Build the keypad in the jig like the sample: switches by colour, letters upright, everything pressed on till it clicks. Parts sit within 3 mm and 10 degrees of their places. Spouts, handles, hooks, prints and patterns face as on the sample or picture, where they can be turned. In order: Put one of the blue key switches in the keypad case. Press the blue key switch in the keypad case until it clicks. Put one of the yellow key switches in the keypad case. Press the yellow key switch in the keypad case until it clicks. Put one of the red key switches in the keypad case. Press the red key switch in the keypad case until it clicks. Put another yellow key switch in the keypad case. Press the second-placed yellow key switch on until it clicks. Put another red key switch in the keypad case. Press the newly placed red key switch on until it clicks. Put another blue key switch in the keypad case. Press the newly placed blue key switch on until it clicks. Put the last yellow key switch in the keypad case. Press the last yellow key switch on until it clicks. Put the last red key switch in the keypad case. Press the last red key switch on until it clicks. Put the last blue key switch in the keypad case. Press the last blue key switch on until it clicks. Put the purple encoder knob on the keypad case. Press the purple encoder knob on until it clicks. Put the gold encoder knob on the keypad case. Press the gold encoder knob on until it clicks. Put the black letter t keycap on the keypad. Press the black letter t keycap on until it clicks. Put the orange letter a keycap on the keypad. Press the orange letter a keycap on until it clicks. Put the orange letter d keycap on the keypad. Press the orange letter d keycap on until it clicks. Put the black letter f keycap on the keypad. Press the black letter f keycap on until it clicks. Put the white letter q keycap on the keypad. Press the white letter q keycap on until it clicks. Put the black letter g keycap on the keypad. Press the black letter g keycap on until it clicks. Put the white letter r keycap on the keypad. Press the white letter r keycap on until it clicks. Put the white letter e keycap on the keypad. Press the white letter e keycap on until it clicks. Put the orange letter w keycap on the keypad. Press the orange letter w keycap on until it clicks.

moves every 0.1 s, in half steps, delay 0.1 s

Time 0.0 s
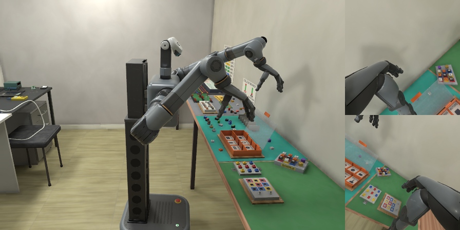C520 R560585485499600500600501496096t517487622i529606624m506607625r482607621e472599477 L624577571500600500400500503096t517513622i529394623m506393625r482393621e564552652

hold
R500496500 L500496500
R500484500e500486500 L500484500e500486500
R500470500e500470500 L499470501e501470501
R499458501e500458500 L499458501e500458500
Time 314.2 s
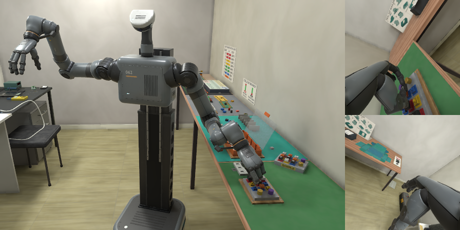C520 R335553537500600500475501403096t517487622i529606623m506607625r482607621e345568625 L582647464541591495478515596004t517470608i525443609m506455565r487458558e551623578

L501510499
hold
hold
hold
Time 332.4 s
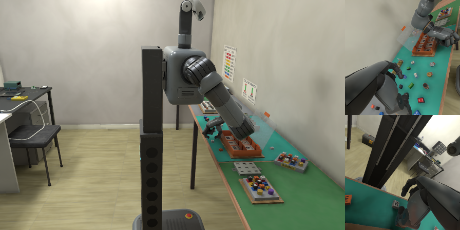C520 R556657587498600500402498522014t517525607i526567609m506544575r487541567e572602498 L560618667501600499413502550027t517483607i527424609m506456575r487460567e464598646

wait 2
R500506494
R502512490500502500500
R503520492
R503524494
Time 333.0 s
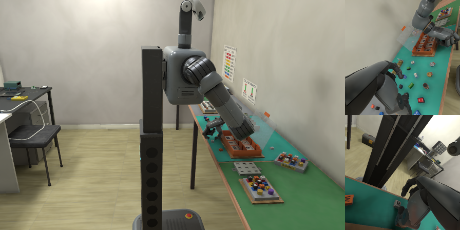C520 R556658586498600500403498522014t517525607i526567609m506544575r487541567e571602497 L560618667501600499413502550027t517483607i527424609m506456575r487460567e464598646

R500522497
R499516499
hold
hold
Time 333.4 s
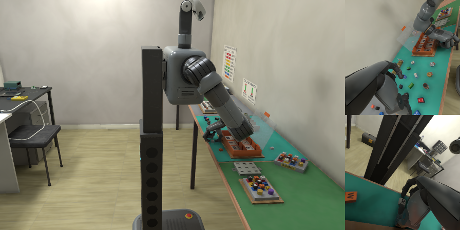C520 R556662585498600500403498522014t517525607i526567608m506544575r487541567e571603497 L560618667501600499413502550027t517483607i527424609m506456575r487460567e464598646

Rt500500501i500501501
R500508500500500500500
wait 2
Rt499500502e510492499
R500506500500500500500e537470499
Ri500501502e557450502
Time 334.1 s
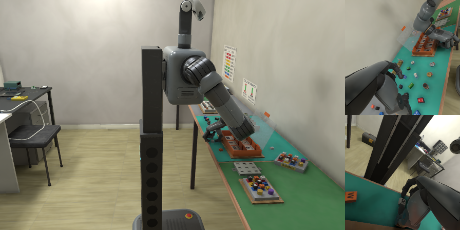C520 R557662585499600500403499522014t518525607i526567608m506544575r487541567e572602497 L560618667501600499413502550027t517483607i527424609m506456575r487460567e464598646

Re562440508
R499508501t499499502e557438515
R500508503e553436519
Re547434525
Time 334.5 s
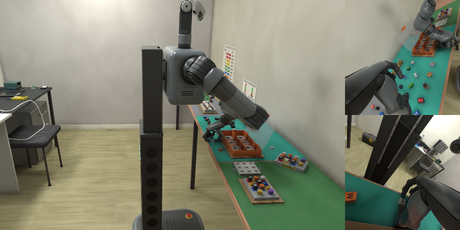C520 R556662585499600500403499522014t518525607i526567609m506544575r487541567e584590499 L560618667501600499413502550027t517483607i527424609m506456575r487460567e464598646

Re541434530
R500506503i500502502e538432536
Rt499502501i500498501e531438537
R501498501t499505500i499495500e517460522
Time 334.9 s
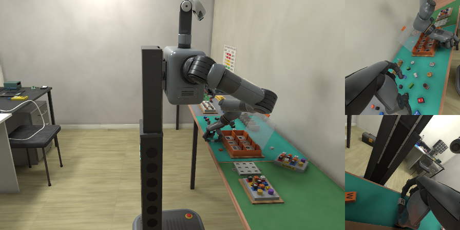C520 R556662585499600500403499523013t518525608i526566609m506544575r487541567e595572507 L560618667501600499413502550027t517483607i527424609m506456575r487460567e464598646

R501492501e508480506
R500492500i499494499
Rt500502500i499495500
Ri499495500
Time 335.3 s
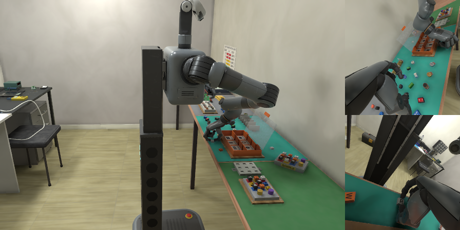C520 R557661585498600500403498523006t517530608i525560609m506544575r487541567e597569508 L560618667501600499413502550027t517483607i527424609m506456575r487460567e464598646

Rt500502500i499495500
Rt500499499i500499499
Rt501501498i500498498m500500498r500500499
Rt501503498i500497498m500500497r500500497
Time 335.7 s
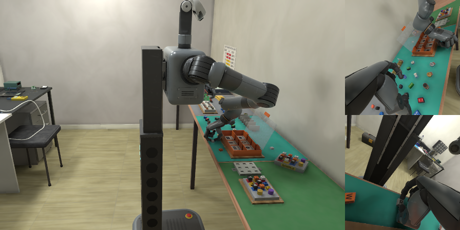C520 R557661585498600500403498523004t517530608i525558609m506544575r487541567e597569508 L560618667501600499413502550027t517483607i527424609m506456575r487460567e464598646

Rt501504499i500496499
Rm500500497r500500497
Rt500505499m500500497r500500497
Ri500496498m500500497
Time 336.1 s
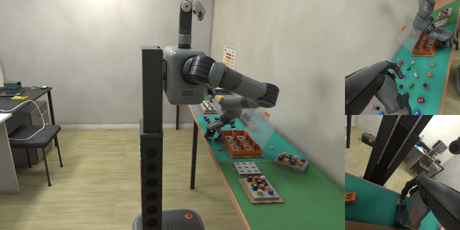C520 R557661585498600500403498523004t517530608i525557609m506544571r487541563e597569508 L560618667501600499413502550027t517483607i527424609m506456575r487460567e464598646

R500498500m500500497r500500497
R500492500
R500484500m500500497r500501498
R500470497
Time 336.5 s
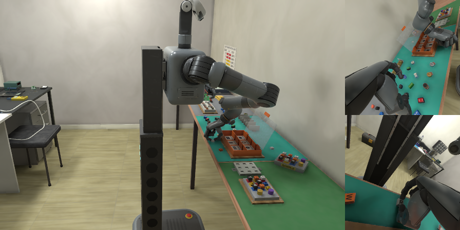C520 R557659585498600500403498523004t517530608i525557609m506544568r487541560e597569507 L560618667501600499413502550027t517483607i527424609m506456575r487460567e464598646

R500460494500504500500
R507462480500516500500
R512472462500528500500m500501499r500501499
R515484440501544501500e494466408
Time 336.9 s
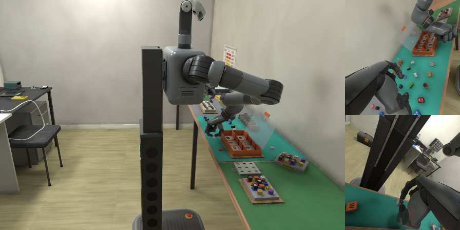C520 R558652582499600500405499531004t517530608i525557609m506544566r487542559e598564503 L560618667501600499413502550027t517483607i527424609m506456575r487460567e464598646

R519492423501554501500
R521494416501560501500
R521496416501562501500
R521496416501564501500e437468381
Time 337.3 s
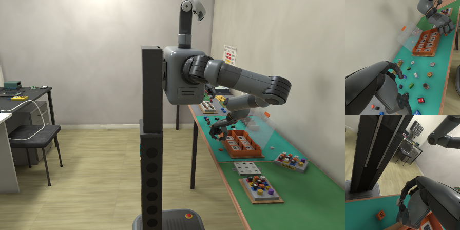C520 R562649566498600501426497567005t517530608i525557609m506545565r487543558e594557479 L560618667501600499413502550027t517483607i527424609m506456575r487460567e464598646

R521494416501562501500e421472388
R521494416501562501500e403480391
R521498413500564500500e394476402
R521498413501562499500e407458428
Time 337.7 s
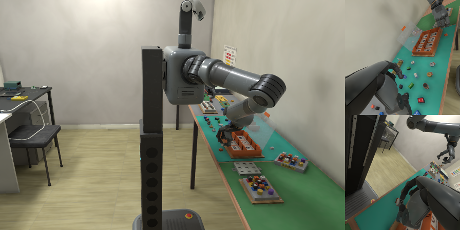C520 R566648548497600504465496594005t517530608i525557609m506545565r487543558e576551454 L560618667501600499413502550027t517483607i527424609m506456575r487460567e464598646

R522496417501560499500e406460442
R519496431501552499500e407476452
R515496440501546499500e417484465
R515496445501540499500
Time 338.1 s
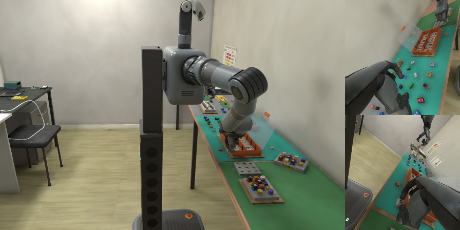C520 R570647532500600505507495600005t517530608i525557609m506545565r487543558e556544440 L560618667501600499413502550027t517483607i527424609m506456575r487460567e464598646

R512498454500532500500
R509500465500526500500
R508500471501522499500
R508500473501522499500
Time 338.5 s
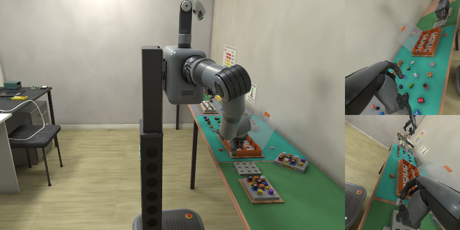C520 R572646522501600505530495595005t517530608i525557609m506545565r487543558e542541436 L560618667501600499413502550027t517483607i527424609m506456575r487460567e464597646

R507500472500522500500
R507498472501522501500
R507498469503524500500
R508498468501526499500
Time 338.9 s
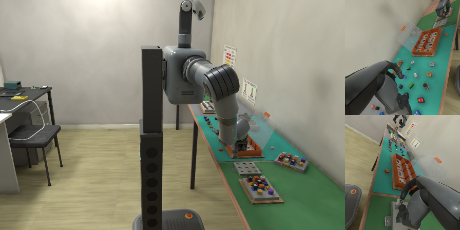C520 R574646516501600506545494589005t517530608i525557609m506545565r487543558e533541434 L560618667501600499413502550027t517483607i527424609m506456575r487460567e464597646

R509498465501526499500
R509498465500526500500
R510498458499530499500
R514496441500544497500
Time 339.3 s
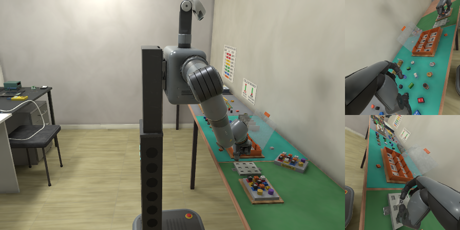C520 R576645507503600506564494576005t517530608i525557609m506545565r487543558e518542434 L560618667501600499413502550027t517483607i527424609m506456575r487460567e464597646

R516496423501558499500
R518494416501562499500
R519494414500564497500e378550536
R518498416499564499500e376570548
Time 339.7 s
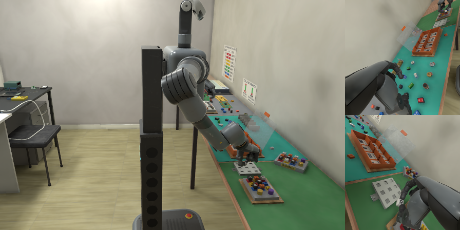C520 R581644489507600505591492540005t517530608i525557609m506545565r487543558e495548438 L560618667501600499413502550027t517483607i527424609m506456575r487460567e464597646

R512500424500560500500e407560547
R510500431500554500500
R511504441499546499500
R509510459499532499500
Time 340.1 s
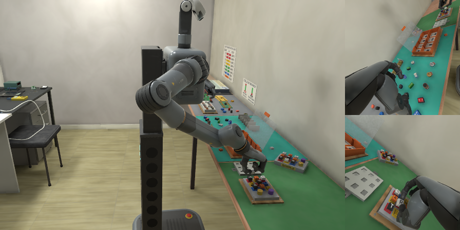C520 R583644475508600502600492504005t517530608i525557609m506545565r487543558e482556445 L560618667501600499413502550027t517483607i527424609m506456575r487460567e464598646

R505514479500518497500
R500512492
R500508500500502500500
hold
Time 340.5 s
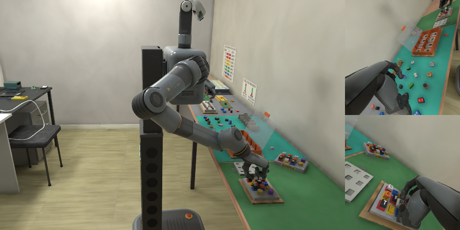C520 R584647471509600501599491492005t517530608i525557609m506545565r487543558e478563450 L560618667501600499413502550027t517483607i527424609m506456575r487460567e464598646

hold
hold
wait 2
R499504501
R496510501500502500500
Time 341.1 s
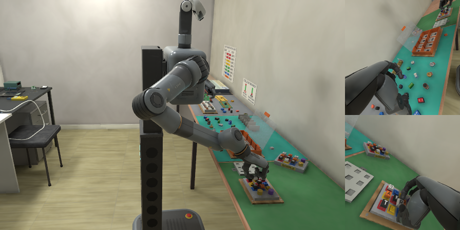C520 R584647471509600501599491492005t517530608i525557609m506545565r487543558e478564450 L560618667501600499413502550027t517483607i527424609m506456575r487460567e464598646

R494514503500504500500
R494518503500506500500
R494518503
R496516501500502500500
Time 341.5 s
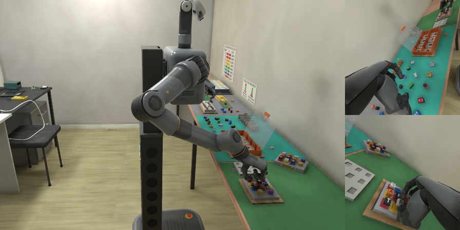C520 R583650471509600500599491489005t517530608i525557609m506545565r487543558e477567452 L560618667501600499413502550027t517483607i527424609m506456575r487460567e464598646

R500514500
R500510500
hold
hold
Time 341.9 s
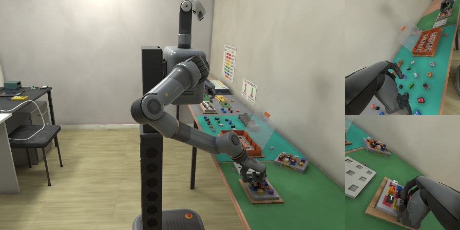C520 R583652472509600500599491488005t517530608i525557609m506545565r487543558e476569453 L560618667501600499413502550027t517483607i527424609m506456575r487460567e464598646

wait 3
Rt501502500i500498499
R500502500500500503500t500499500i500499500
Ri500501500
R500502500500500500500t500498500i500502500
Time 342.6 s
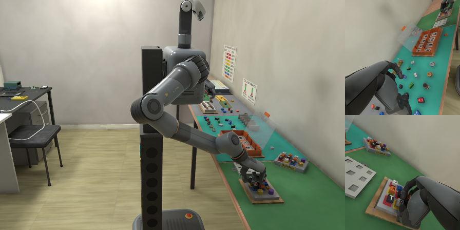C520 R583652472508600500599492488005t517530608i525557609m506545565r487543558e477569453 L560618667501600499413502550027t517483607i527424609m506456575r487460567e464598646

Rt500497500i500503500
Rt500497500i500504501
R500500500500500503500i501505501
R501500499t500500499i501506501
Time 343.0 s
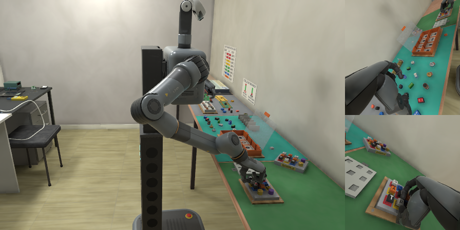C520 R583653472509600500599491488008t517527608i525559609m506545565r487543558e476569453 L560618667501600499413502550027t517483607i527424609m506456575r487460567e464598646

R501498499500500503500t500501500
R503496500498500504500
R503492500500500511500i500503501
R503486500499500514500i500502501
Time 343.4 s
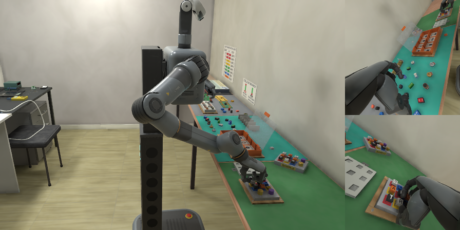C520 R582652472505600500599495488010t517527608i525563609m506545565r487543558e480566450 L560618667501600499413502550027t517483607i527424609m506456575r487460567e464598646

R503490500500500511500i500502500m500499502r500499502
Rt500501500i500500499m500499505r500499505
Ri500499499m500499507r500498506
Rm500500506r500499505
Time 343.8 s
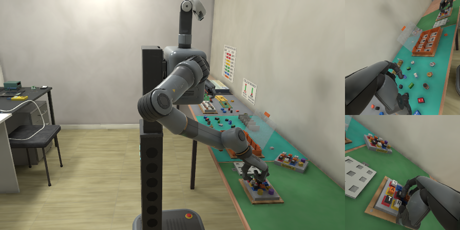C520 R583650471498600500599502488011t517527608i526565609m506544567r487542560e483563446 L560618667501600499413502550027t517483607i527424609m506456575r487460567e464598646

R496500501m500500504r500499504
R476498500500500508500m500500503
R456496500499500517500
R457498501499500520500e514454482
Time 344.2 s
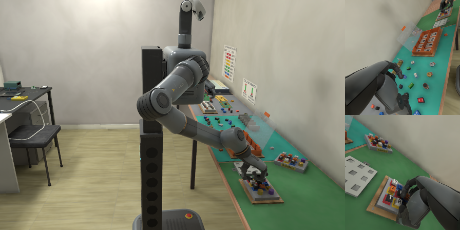C520 R580650472496600500599504488009t517528608i526564609m506544574r487540566e483562446 L560618667501600499413502550027t517483607i527424609m506456575r487460567e464598646

R472502502498500518500e524464478
R487506501499500514500
R499512499500500508500
R501522499500500506500
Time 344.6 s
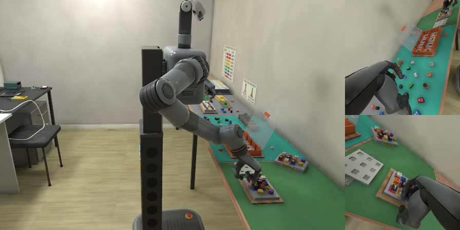C520 R573651472483598499598517488009t517528608i526564609m506544575r487540566e487554442 L560618667501600499413502550027t517483607i527424609m506456575r487460567e464598646

R499532499
R494542500
R490548498i500505504
R489546497
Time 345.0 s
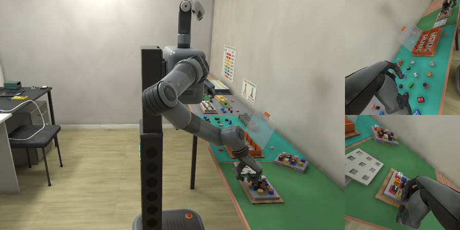C520 R575652472485599499598514488006t517528608i525558604m506544575r487540566e487558443 L560618667502600499413502550027t517483607i527424609m506456575r487460567e464598646

R486540497i500509508
R483522496i501511509
R485504498i501512510
R490496498500500506500i501511508
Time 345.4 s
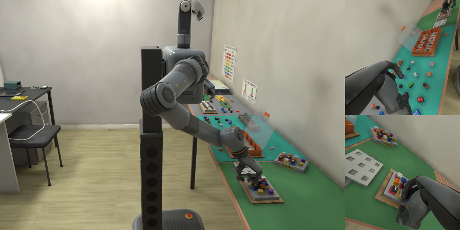C520 R575652472486599499598514488007t517528608i525560606m506544575r487540566e486557443 L560619667502600499413502550027t517483607i527424609m506456575r487460567e464598646

R494492497499500496500i501509505e474504516
R499490490499500484500e434536550
R501492483501500477500i500504501e413558580
R499496487501500483500i500496497e441542563
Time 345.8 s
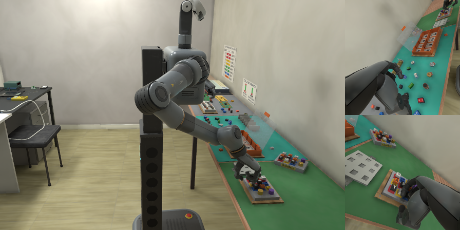C520 R574650471491600500599509488012t517528608i526570614m506544575r487540566e478559448 L560618667501600499413502550027t517483607i527424609m506456575r487460567e464598646

R500498494i499494496e481516523
Ri499494496
hold
hold
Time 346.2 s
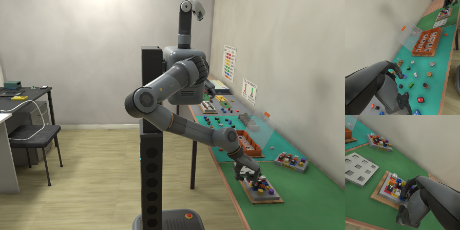C520 R574649469498600500599502488010t517528608i526565610m506544575r487540566e471565456 L560618667501600499413502550027t517483607i527424609m506456575r487460567e464598646

hold
R497500503
Re495504507
hold
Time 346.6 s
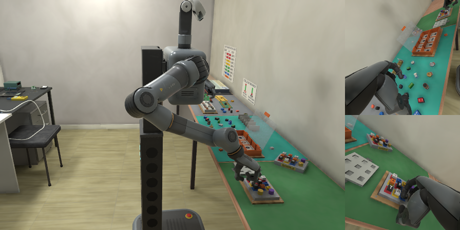C520 R574649469498600500599502488009t517528608i526564609m506544575r487540566e471564456 L560618667501600499413502550027t517483607i527424609m506456575r487460567e464598646

hold
R499500499
hold
R501496501500498500500t500497500i500503500
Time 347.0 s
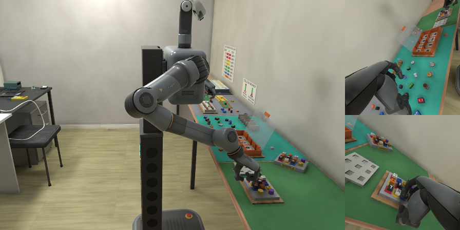C520 R574649469498600500599502488009t517528608i526564609m506544575r487540566e470565457 L560618667501600499413502550027t517483607i527424609m506456575r487460567e464598646

R507492505500496500500
R519490515500486500500i500503500
R538488530503472500500
R560488545504460499500
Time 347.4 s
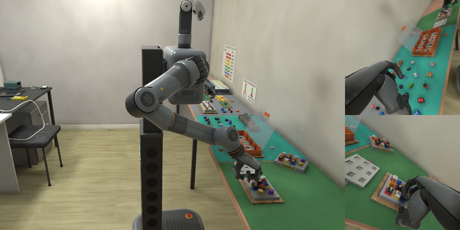C520 R576648471498600500600502493013t517526608i526567609m506544575r487540566e472564454 L560618667501600499413502550027t517483607i527424609m506456575r487460567e464598646

R575492556504450499500
R582496563504444502500
R585496566506442503500
R577494560506446500500
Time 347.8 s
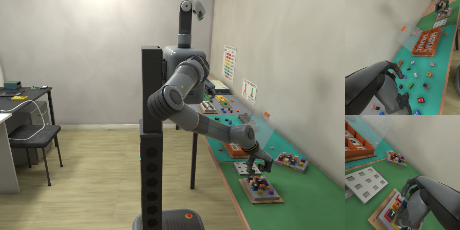C520 R590646482498600502596502529014t517525608i526567609m506544575r487540566e497558439 L560618667501600499413502550027t517483607i527424609m506456575r487460567e464598646

R563494548506456500500e634452486
R553496541504462502500e608470499 Le499498499
R552496536501464501500e592492505
R555496539501464501500e570520509
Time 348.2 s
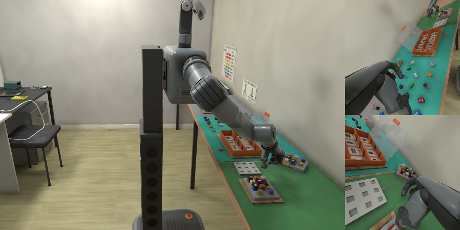C520 R605646493495600504580501560014t517525608i526567609m506544575r487540566e527549434 L560618667501600499413502550027t517483607i527424609m506456575r487460567e464597645

R558496542503462503500e557550512
R562496549506456503500e560572521
R570496558504448504500e575586534
R575494567504444504500
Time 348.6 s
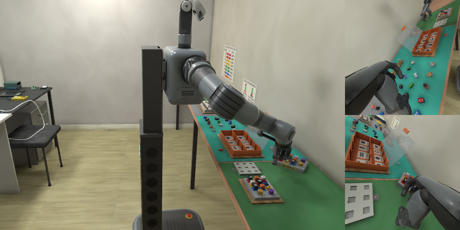C520 R619645504492600504555501584014t517525608i526567609m506544575r487540566e546563439 L560618667501600499413502550027t517483607i527424609m506456575r487460567e464598646

R576494571504442504500
R565496574501444504500
R546500577500448503500
R529502579500452503500
